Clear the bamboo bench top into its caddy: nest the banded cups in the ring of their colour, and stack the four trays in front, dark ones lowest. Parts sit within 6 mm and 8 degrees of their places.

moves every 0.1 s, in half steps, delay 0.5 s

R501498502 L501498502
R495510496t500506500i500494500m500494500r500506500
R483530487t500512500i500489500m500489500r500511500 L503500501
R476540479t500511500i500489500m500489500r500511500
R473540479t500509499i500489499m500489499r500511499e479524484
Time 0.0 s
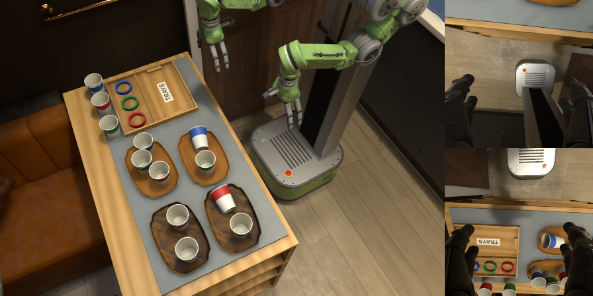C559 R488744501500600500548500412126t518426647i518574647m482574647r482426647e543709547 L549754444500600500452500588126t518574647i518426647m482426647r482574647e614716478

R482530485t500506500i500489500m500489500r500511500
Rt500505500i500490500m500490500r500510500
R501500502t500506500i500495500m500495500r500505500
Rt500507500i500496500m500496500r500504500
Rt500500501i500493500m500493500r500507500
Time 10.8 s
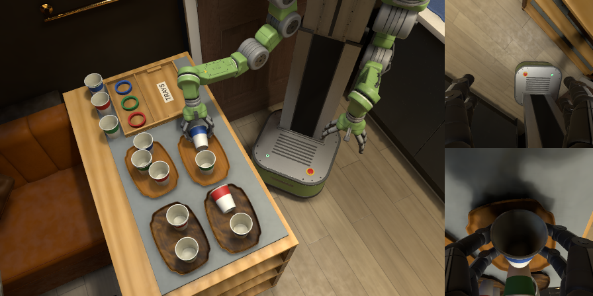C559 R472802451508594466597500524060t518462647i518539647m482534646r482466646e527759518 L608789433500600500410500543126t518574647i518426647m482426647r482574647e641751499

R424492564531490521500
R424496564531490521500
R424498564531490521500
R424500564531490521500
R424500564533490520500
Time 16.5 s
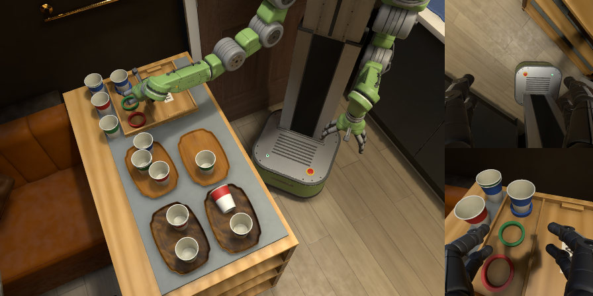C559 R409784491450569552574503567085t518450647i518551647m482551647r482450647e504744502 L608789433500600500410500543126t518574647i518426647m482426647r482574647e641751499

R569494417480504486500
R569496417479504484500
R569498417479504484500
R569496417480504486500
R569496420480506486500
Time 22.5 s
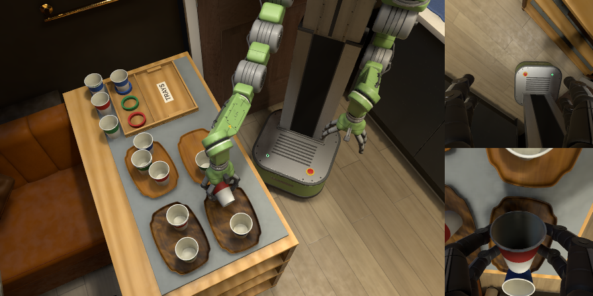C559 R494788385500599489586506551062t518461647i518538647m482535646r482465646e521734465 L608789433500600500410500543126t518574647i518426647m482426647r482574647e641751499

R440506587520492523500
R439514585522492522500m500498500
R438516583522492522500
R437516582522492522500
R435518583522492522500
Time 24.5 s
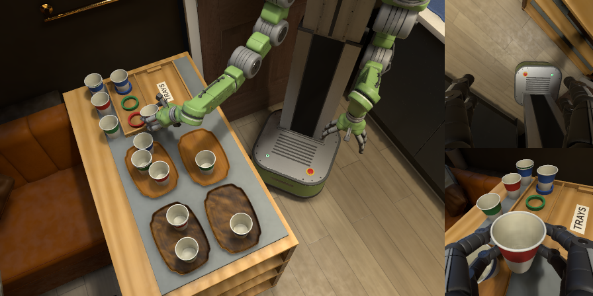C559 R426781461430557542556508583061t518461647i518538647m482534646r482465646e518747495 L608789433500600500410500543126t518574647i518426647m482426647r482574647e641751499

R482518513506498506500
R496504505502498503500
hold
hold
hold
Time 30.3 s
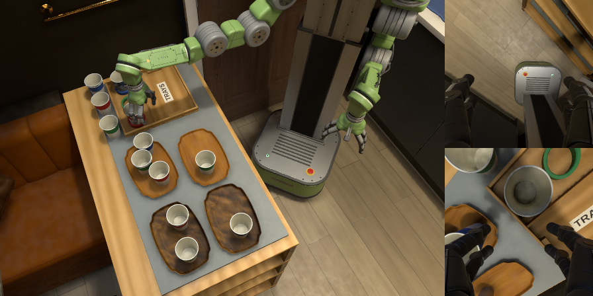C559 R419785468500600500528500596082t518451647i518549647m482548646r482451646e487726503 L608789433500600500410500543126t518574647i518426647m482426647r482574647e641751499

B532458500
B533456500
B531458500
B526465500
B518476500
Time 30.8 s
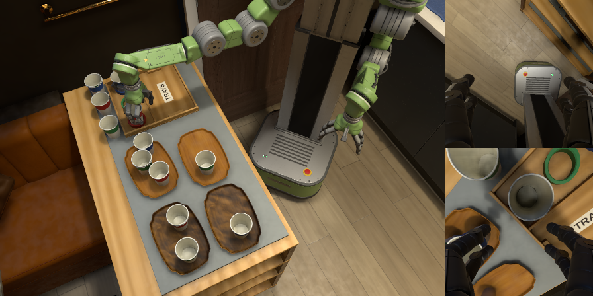C559 R414783467499600500528500596082t518451647i518549647m482548646r482451646e481726501 L604789432499600500410499543126t518574647i518426647m482426647r482574647e634751497

R514488504 B508489500
hold
hold
hold
hold
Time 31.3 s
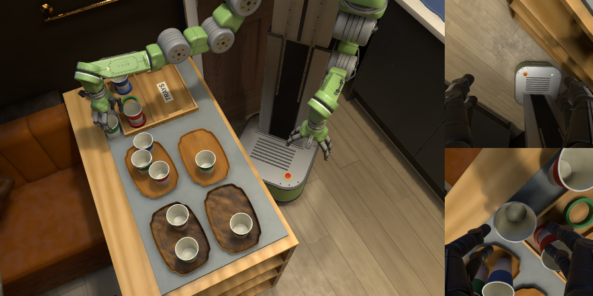C559 R384786461501600500528499596082t518451647i518549647m482548646r482451646e454726496 L573789426501600500410500543126t518574647i518426647m482426647r482574647e607751492

hold
hold
hold
hold
hold
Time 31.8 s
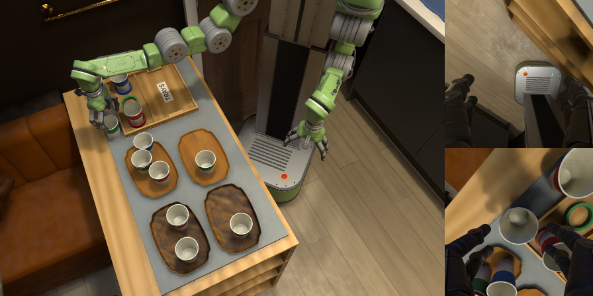C559 R383784461500600500528500596082t518451647i518549647m482548646r482451646e451726495 L573789426499600500409500543126t518574647i518426647m482426647r482574647e604751491

R504512502
R502530503t500501500i500498500m500497501r500504501
R502534503498500501500i500497500m500496501
R502526503t500502500i500497500m500496500r500504500
R504514502t500503500m500499500r500501500
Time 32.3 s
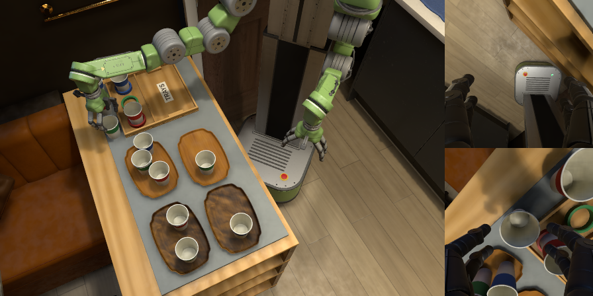C559 R382785461501600500528499596082t518451647i518549647m482548646r482451646e451726495 L571789426500600500410500543126t518574647i518426647m482426647r482574647e604751491

Rt500502500i500497500m500497500r500503500
Rt500501500i500499500m500501500r500499500
Rt500501500i500496500m500496500r500504500
Rm500496500r500504500
Rt500504500i500496500r500505500
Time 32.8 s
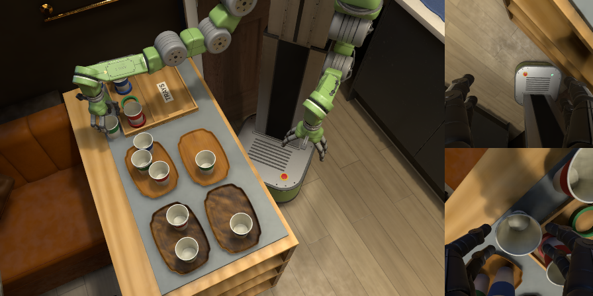C559 R382791461500600500528500596078t518452647i518547647m482545647r482454647e451730496 L571789426500600500410500543126t518574647i518426647m482426647r482574647e604751491

Rt500505500i500495500m500495500r500505500
Ri500495500m500495500r500505500
Rt500500499i500500499m500495500r500505500
Rt500502499i500497499m500497499r500504499
hold
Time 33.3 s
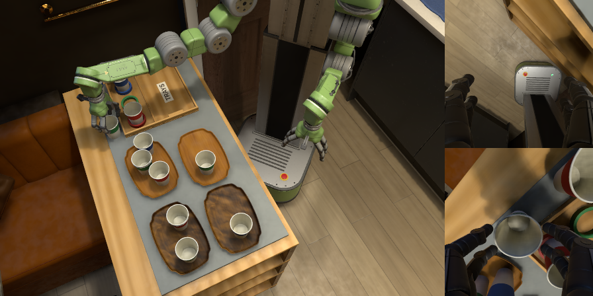C559 R382792461500600500528500596072t518455647i518542647m482541647r482458647e451730496 L571789426500600500410500543126t518574647i518426647m482426647r482574647e604751491

Rt500503500i500496500r500502499
Rr500502500
hold
Rr500503500
hold
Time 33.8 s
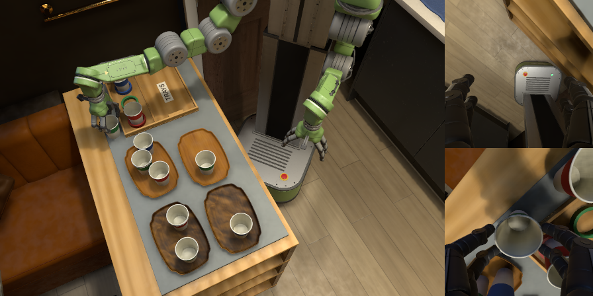C559 R382792461500600500528500596067t518458646i518540646m482539647r482461647e451730496 L571789426500600500410500543126t518574647i518426647m482426647r482574647e604751491

R504494502
R504478502
R504458502500502500500
R504434507500506500500t500501500i500498500
R507416517500510500500e500472504
R513412534500512500500e506476515
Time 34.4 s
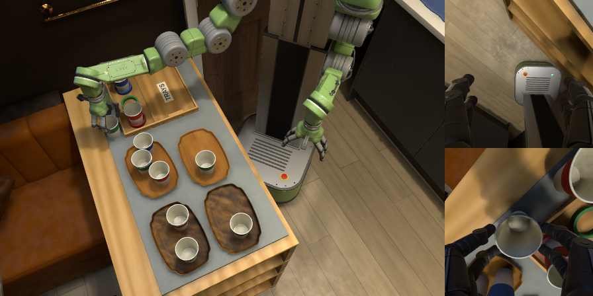C559 R382792461500600500528500596065t518459646i518540646m482538646r482461646e451730496 L571789426500600500410500543126t518574647i518426647m482426647r482574647e604751491

R518420554502512499500
R525438574502512499500
R530458587502512499500
R532480597502514499500
R532498597501514497500
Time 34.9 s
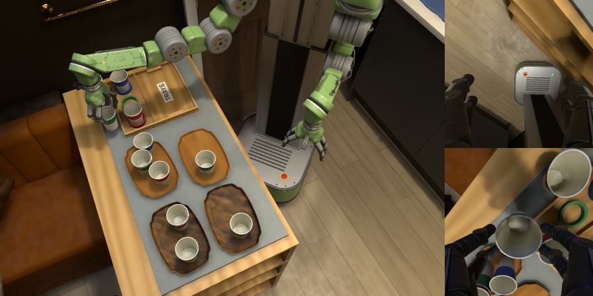C559 R383777464499600499533501594065t518459646i518539646m482538646r482462646e452726497 L571789426500600500410500543126t518574647i518426647m482426647r482574647e604751491

R531522591501512497500
R528540579502512499500
R519548552502510499500
R510544524502506499500
R505526509
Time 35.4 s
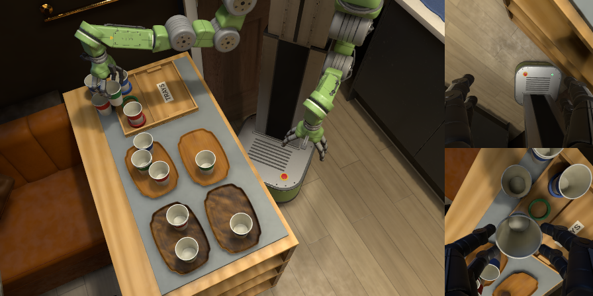C559 R390765485499600500544501590065t518459646i518539646m482538646r482462646e460722508 L571789426500600500410500543126t518574647i518426647m482426647r482574647e604751491

hold
R503498501
R503498501
R503502501
R502522499
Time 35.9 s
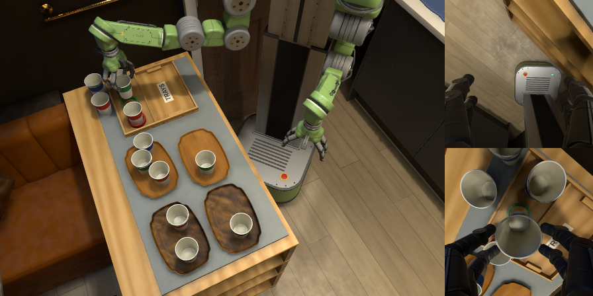C559 R394775500500600500552500586065t518459646i518539646m482538646r482462646e467730516 L571789426500600500410500543126t518574647i518426647m482426647r482574647e604751491

R502542499
R503552501
R503552501
R503542501
R503528501r500501500
R503514501i500499500m500499500
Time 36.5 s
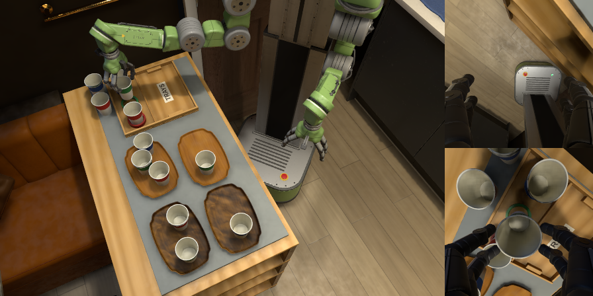C559 R394778499500600500552500586064t518459646i518539646m482538646r482462646e468732516 L572789426500600500410500543126t518574647i518426647m482426647r482574647e604751491

Rt500499500i500501500m500501500r500499500
Rt500498500i500502500m500502500r500498500
Rt500497500i500503500m500503500r500497500
Rt500497500i500503500m500503500r500497500
Rt500495500i500506500m500507500r500493500
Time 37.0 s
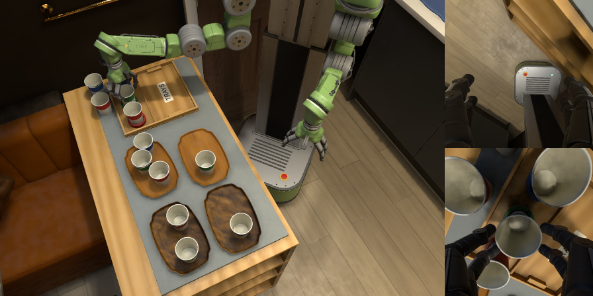C559 R394790499500600500552500586064t518459646i518539646m482538646r482462646e468740516 L571789426500600500410500543126t518574647i518426647m482426647r482574647e604751491

Rt500497500
Rr500495500
hold
hold
hold
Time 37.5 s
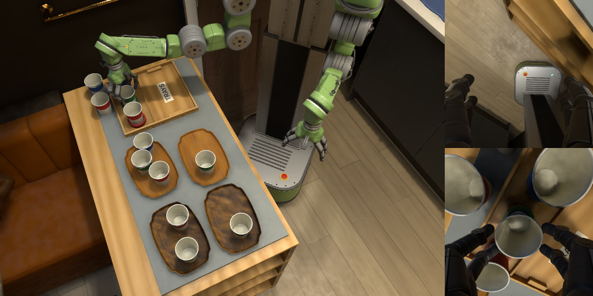C559 R394791499500600500552500586069t518456646i518542646m482541646r482460646e469740516 L571789426500600500410500543126t518574647i518426647m482426647r482574647e604751491

R498476501
R487458498t500498500i500502500m500502500r500498500
R455464487
R421482477500502500500
R408494473
R410502474
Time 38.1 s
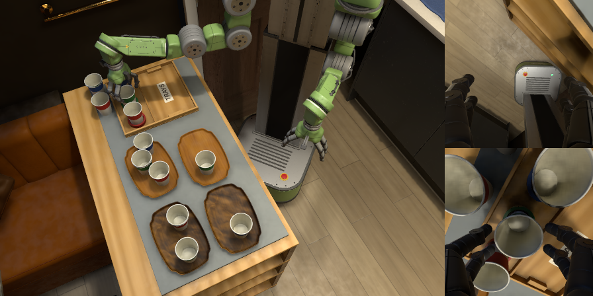C559 R394790499500600500552500586077t518453646i518546646m482546646r482453647e469740516 L571789426500600500410500543126t518574647i518426647m482426647r482574647e604751491

R429504479
R455500487
R481498495
hold
R503498501498500501500
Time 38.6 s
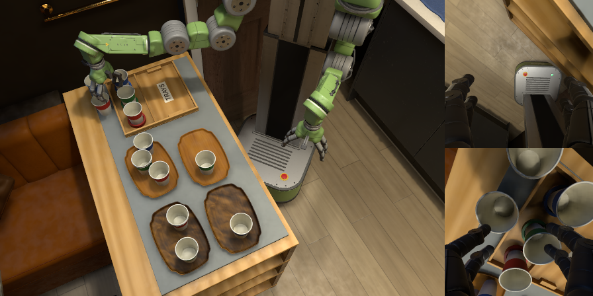C559 R377785494501600501552499585081t518452646i518548646m482548646r482452647e453731512 L571789426500600500410500543126t518574647i518426647m482426647r482574647e604751491

hold
hold
R500514500
R500528500t500503500i500497500m500498500r500503500
R503530501t500504500i500496500m500495500r500504500
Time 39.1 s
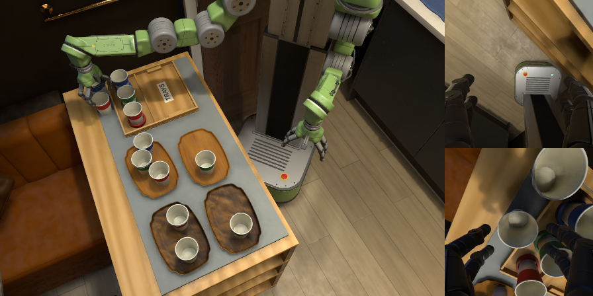C559 R368785492500600500552500585081t518452646i518548646m482548646r482452647e443726509 L572789426500600500410500543126t518574647i518426647m482426647r482574647e604751491

R503524501t500503500i500498500m500498500r500502500
R503514501t500502500i500496500m500496500r500504500
Rt500500501i500501500m500501500r500500501
Ri500501500r500499500
Rt500503500i500497500m500497500r500503500
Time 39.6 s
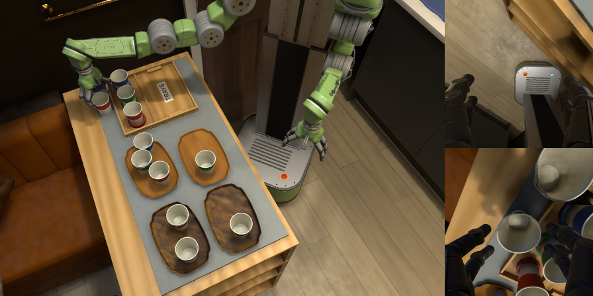C559 R368790491501600500552500585078t518453646i518547646m482547646r482453647e443727509 L571789426500600500410500543126t518574647i518426647m482426647r482574647e604751491

Ri500495500m500494500
Rt500504499r500505499
Rt500505500i500495500m500495500r500505500
R503498501t500505500i500495500m500495500r500505500
Rt500501500i500498500m500498500r500502500
Rt500501500i500496500m500496500r500504500
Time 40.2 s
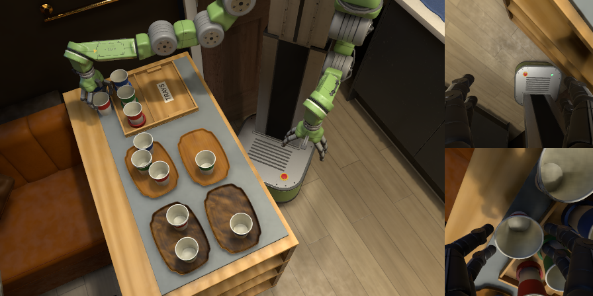C559 R368792491500600500552500585072t518456647i518544646m482544646r482456647e443729509 L571789426500600500410500543126t518574647i518426647m482426647r482574647e604751491

hold
Rt500502500r500503500
Ri500497500
hold
R503494501
R503478501
R504456500m500498500
R512426497
R524406493r500503500
R542406484
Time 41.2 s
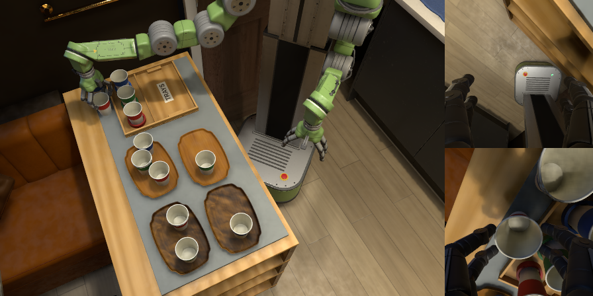C559 R368792491500600500552500585064t518460647i518540647m482539646r482460647e443729509 L571789426500600500410500543126t518574647i518426647m482426647r482574647e604751491

R563416477e542486492
R583440467
R596462462
R604480459
R600490461
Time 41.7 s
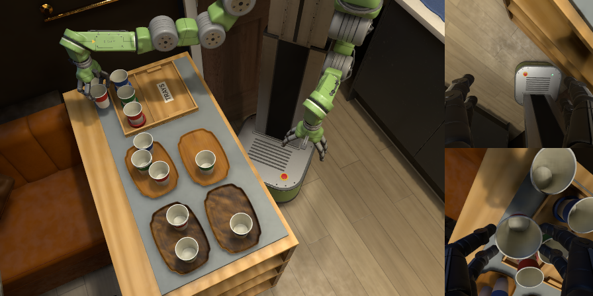C559 R371776490500600500553501585064t518460647i518540647m482539646r482460647e445724509 L571789426500600500410500543126t518574647i518426647m482426647r482574647e604751491

R581504468
R558514477
R532512488
hold
R503500501500500500500
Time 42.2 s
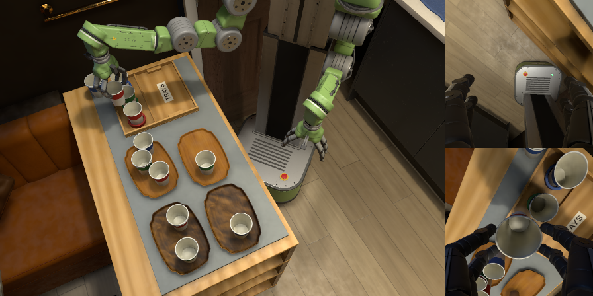C559 R394764481499600500552501585063t518460647i518540647m482539646r482460647e461724507 L572789426500600500410500543126t518574647i518426647m482426647r482574647e604751491

hold
hold
R504518500
R504540500m500498500
R503564501
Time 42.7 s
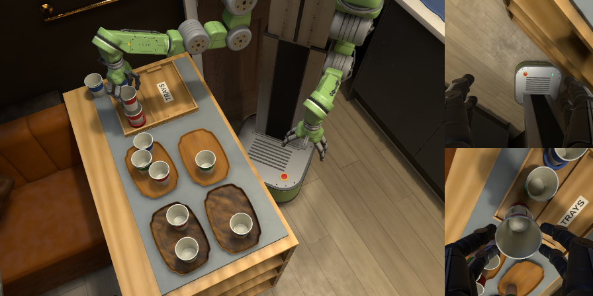C559 R404766477500600500552500585063t518460647i518539647m482538646r482460647e471727507 L571789426500600500410500543126t518574647i518426647m482426647r482574647e604751491

R503576501
R504570502
R503552501
R503536501
R503526501i500499500r500502500
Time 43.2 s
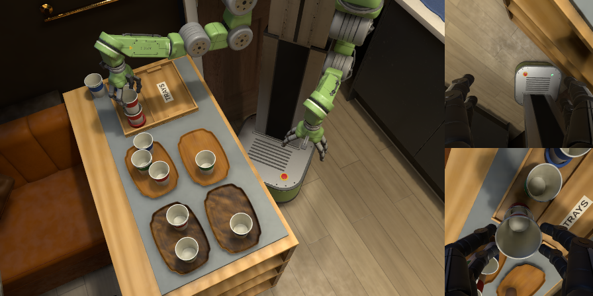C559 R404772477500600500552500585063t518460647i518539647m482538646r482460647e472730507 L572789426500600500410500543126t518574647i518426647m482426647r482574647e604751491

Rt500501500m500499500r500501500
R503502501t500499500i500501500m500501500r500499500
Rt500498500i500502500m500502500r500498500
Rt500497500i500503500m500503500r500498500
Rt500497500i500503500m500503500r500497500
